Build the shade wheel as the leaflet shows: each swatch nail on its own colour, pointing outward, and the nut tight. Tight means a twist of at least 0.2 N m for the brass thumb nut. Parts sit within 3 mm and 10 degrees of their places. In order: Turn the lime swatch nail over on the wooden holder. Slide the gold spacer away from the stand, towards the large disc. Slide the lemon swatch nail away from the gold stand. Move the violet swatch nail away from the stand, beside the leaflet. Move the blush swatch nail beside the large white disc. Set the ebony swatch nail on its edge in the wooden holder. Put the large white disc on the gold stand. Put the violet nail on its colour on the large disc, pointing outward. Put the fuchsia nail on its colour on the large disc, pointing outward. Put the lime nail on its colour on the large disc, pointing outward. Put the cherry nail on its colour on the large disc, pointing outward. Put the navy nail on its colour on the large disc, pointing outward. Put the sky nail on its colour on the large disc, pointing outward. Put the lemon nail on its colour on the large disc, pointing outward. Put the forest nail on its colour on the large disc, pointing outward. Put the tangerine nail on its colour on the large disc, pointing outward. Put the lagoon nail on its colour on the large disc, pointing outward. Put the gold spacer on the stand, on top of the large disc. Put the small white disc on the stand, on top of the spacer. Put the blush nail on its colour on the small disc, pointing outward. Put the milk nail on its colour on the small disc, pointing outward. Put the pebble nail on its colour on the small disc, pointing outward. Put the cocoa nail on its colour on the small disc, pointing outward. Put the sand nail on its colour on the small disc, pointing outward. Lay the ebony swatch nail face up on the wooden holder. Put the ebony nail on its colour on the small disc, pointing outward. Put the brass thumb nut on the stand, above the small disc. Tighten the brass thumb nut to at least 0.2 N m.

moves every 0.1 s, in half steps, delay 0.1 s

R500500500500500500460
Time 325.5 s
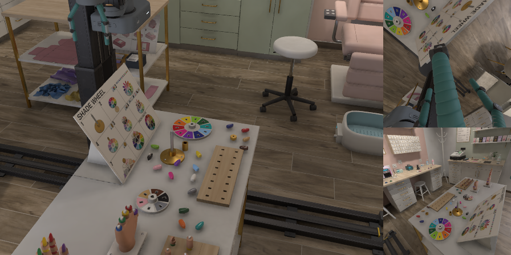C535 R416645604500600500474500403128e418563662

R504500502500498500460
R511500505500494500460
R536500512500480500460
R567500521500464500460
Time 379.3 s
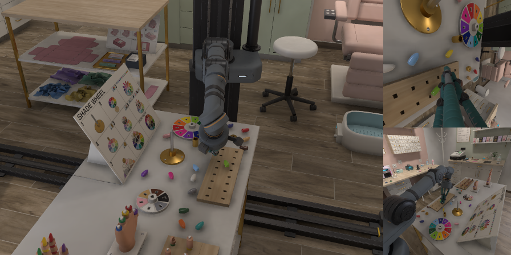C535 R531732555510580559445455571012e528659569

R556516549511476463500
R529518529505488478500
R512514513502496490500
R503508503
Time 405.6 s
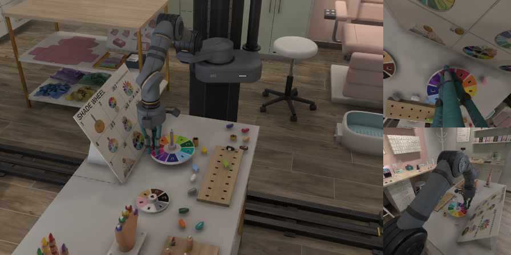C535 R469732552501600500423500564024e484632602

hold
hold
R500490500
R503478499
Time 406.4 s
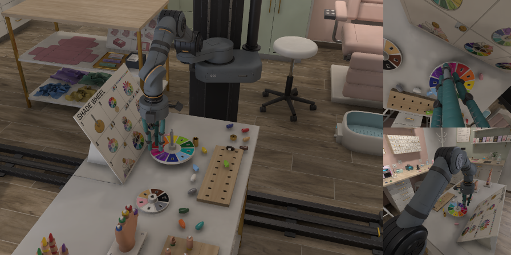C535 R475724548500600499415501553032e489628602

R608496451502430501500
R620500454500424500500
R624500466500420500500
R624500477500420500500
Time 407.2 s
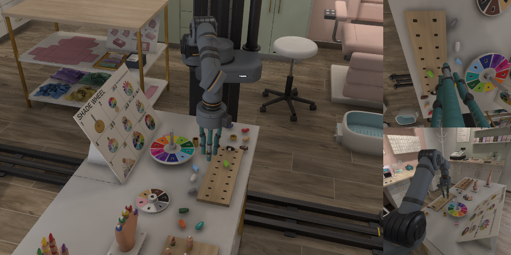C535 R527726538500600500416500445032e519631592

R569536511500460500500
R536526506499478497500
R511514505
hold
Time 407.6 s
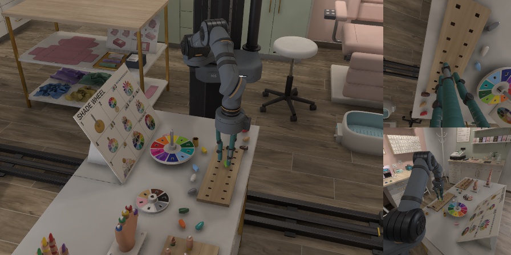C535 R537732540500600500429500429032e525633591

hold
R501500498500500500500
hold
hold
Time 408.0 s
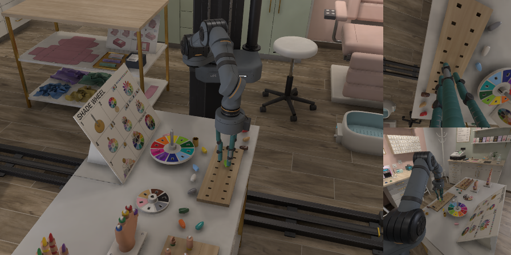C535 R537732540500600500429500429032e525633591

R503508499
R505518498
R505522498
R503520499500500500468
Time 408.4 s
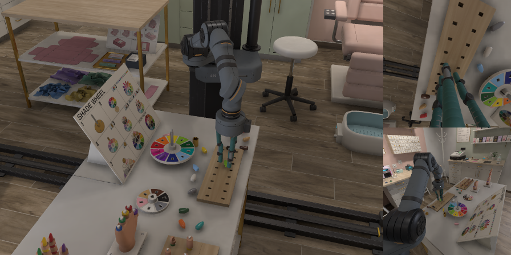C535 R538735539500600500429500429032e525635590

R500514500
hold
R498502499
hold
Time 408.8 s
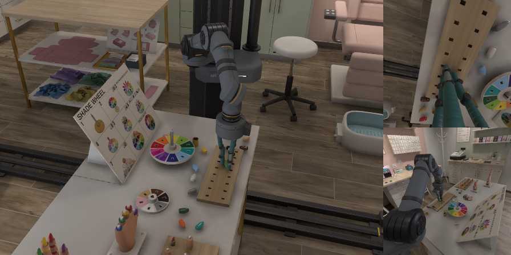C535 R538737539500600500429500429020e525636590

hold
hold
hold
R491488507500504500500
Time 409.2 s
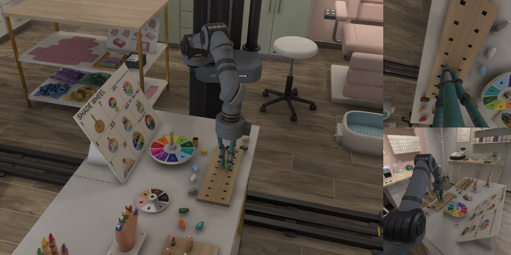C535 R538737539500600500429500429019e525636590

R475476518500512500500
R447462539500530500500
R420456558500544500500
R405458569501552498500
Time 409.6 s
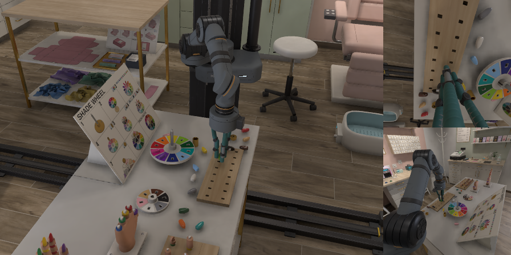C535 R527730547500600499417499445018e518627598

R401468574503556499500
R401484574504558500500
R403496573504556502500e442478558
R411504565502550501500e446488554
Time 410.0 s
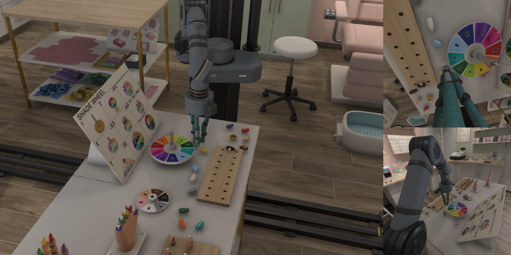C535 R506726562500600500401500484018e504619612

R424510555500542500500
R453512535502528501500
R479512515502514501500
R494508504
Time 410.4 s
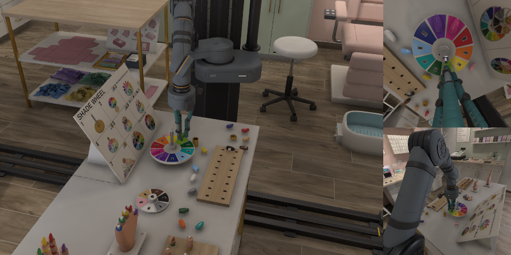C535 R495728571500600500400500506018e497618618

hold
hold
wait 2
R501502498
R501504498500502500500
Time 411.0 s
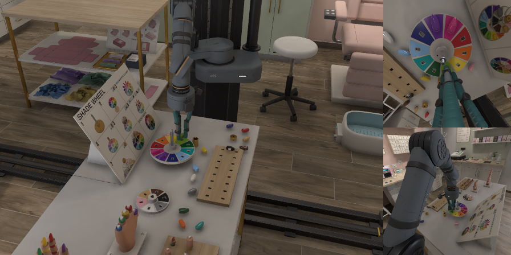C535 R495728571500600500400500506018e497619617

R501508498
R501510498
R500512500
R500512500
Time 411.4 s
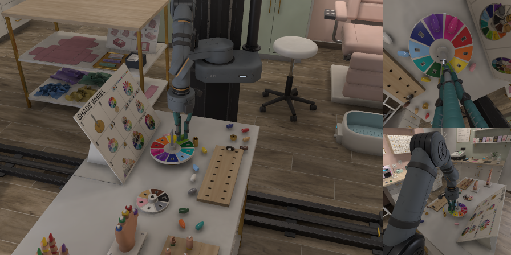C535 R495730570500600500400500507018e497620616

R500510500
R500508500
hold
hold
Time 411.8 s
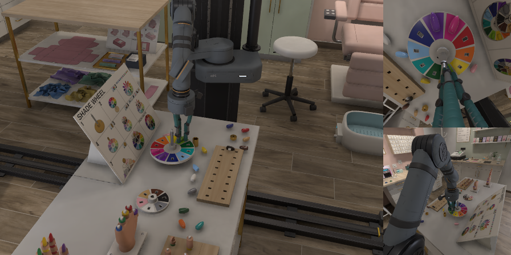C535 R495732570500600500400500507018e497620616

R500502500501500498511
hold
hold
hold
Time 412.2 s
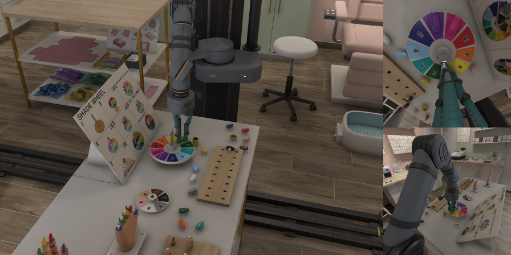C535 R495732570500600500400501507018e497620616

hold
hold
R500500500
R500490500
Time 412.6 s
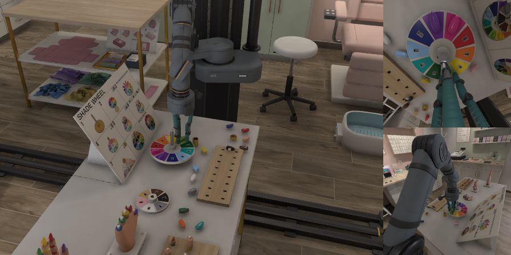C535 R495732571500600500400500507029e497620616

R502478501
R511466505500504500500
R528460511500510500503
R560470527502518501503
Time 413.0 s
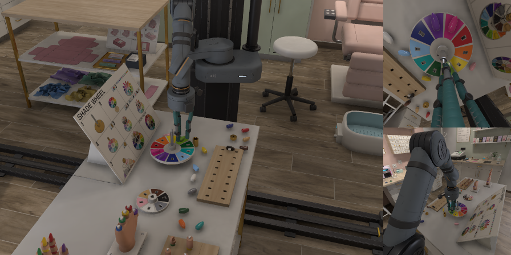C535 R496726571501600500400501509030e498617619

R589484540502528501503
R610494549499534502500
R621498553500536500500
R624500557501538498500
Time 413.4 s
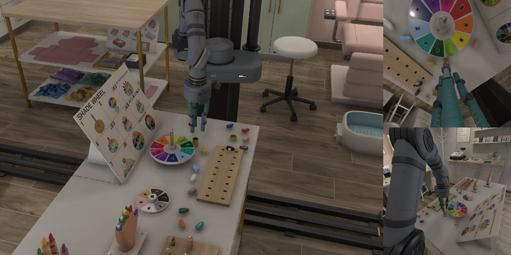C535 R516723580499600499405500530033e509611626

R620502555503538499500
R621510553503538499500e561506514
R621520553501538498500
R611536551501536498500
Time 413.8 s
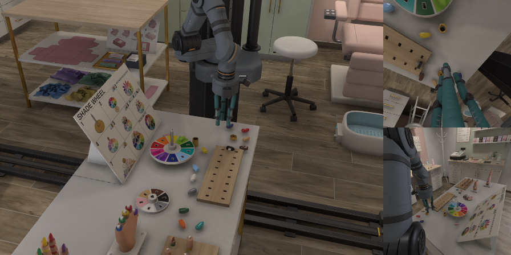C535 R543725592499600500417499555033e523611630

R596550541501530498500
R565548526501520498500
R533536514501510498500
R513518505
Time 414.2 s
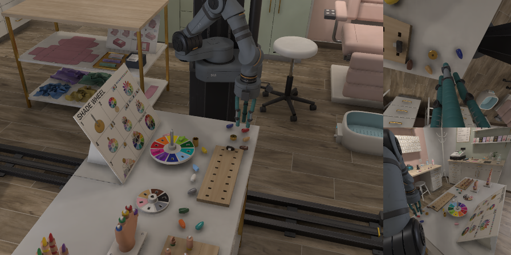C535 R560734600499600500428499570033e534617628

hold
hold
R498500499
hold
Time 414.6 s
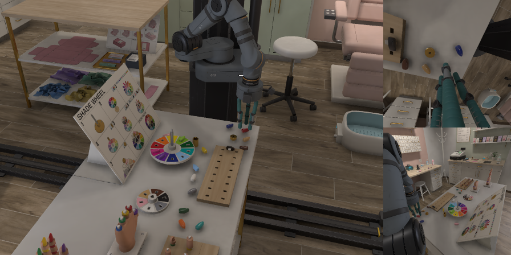C535 R561735600499600500429499570033e535617628

hold
R496506498
R492512499499496497500
R494516500
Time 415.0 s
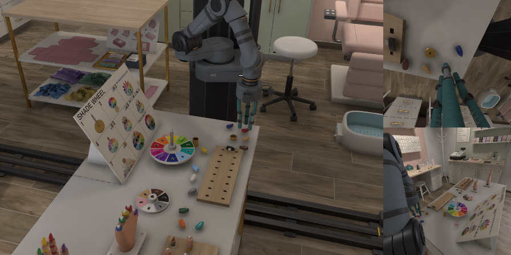C535 R561736600500600500429500570033e534618627

R497516501
R500516500
R501516498500500500468
R500510500
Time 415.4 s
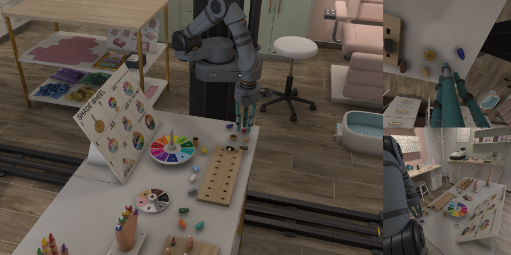C535 R560740600501600500428501569033e535620626

R500504500
hold
hold
hold
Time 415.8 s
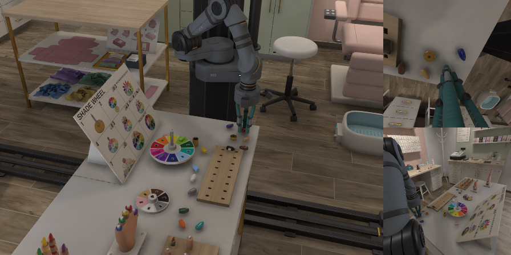C535 R560741600501600500428501569020e535620626

hold
hold
hold
R494486500500496500500
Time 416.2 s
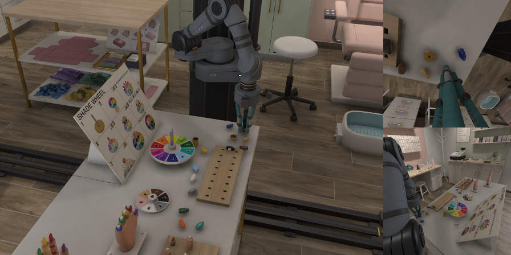C535 R560741600501600500428501569019e535620626

R481468499500486500500
R453446494500466500500
R423432488501444503500
R397430482501424503500
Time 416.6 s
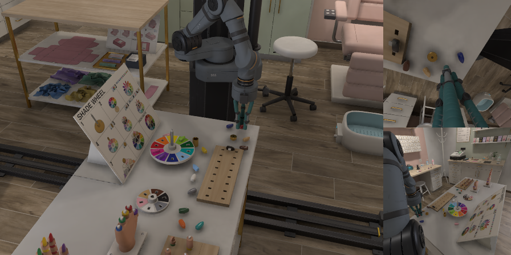C535 R553732599501600499416501555019e526612630

R381440475502408501500
R376464471502402501500e426486518
R374486464501400503500
R377498459498400504500
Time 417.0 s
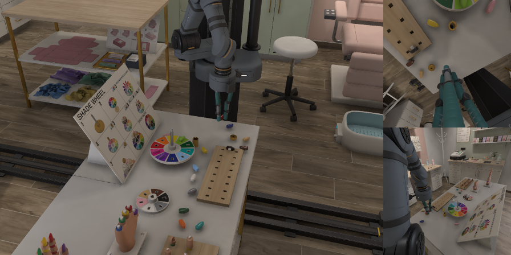C535 R528721593502600500400502490019e510608633

R380502451499400502500
R379502447499400502500
R381502441499400502500
R386502435499400502500
